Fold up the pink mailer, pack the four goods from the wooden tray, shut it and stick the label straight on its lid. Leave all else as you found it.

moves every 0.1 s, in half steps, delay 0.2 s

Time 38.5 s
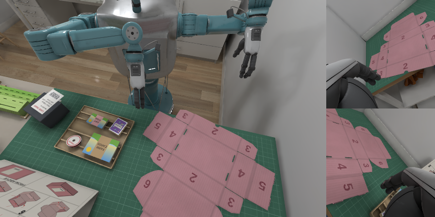C559 R479626339500600500501500400096t515488623i521606624m504606625e405581357 L578608364500600500499500600096t515512623i521394624m504394625e608606434

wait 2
R500502500 L500502500
Re499496502 Le501494507
Re498492503 Le500488512
Re500490504 L500500500e498484515
R500502500e500490504 Le500484516
Re499488506 Le499482518
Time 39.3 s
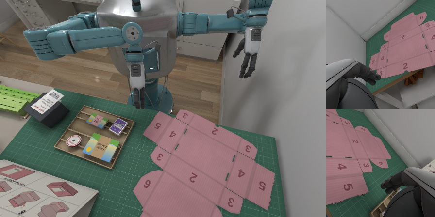C559 R479626339500600500501500400096t515488623i521606624m504606625e405579358 L578608364500600500499500600096t515512623i521394624m504394625e608604436

Re499486506 Le498478520
Re498484508 Le499474522
Re500482509 L500502500e498472524
Re500480509 Le498470524
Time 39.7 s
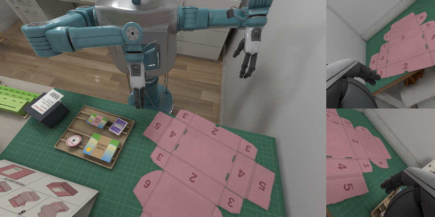C559 R479626339500600500501500400096t515488623i521606624m504606625e405576359 L578608364500600500499500600096t515512623i521394624m504394625e607600441

R500504500e500480509 Le498468524
Re500480509 Le499466522
Re501480510 Le499466522
R500500500e501478510 Le499464522
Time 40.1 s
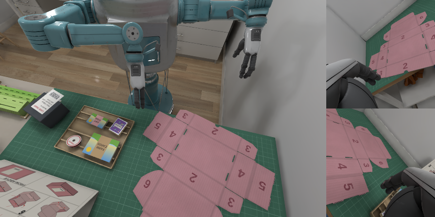C559 R479626339500600500501500400096t515488623i521606624m504606625e405572361 L578608363500600500499500600096t515512623i521394624m504394625e607593445

Re501478510 Le498462520
Re501480510 L500502500e499462518
Re501478510 Le499460518
Re503478511 Le500458516
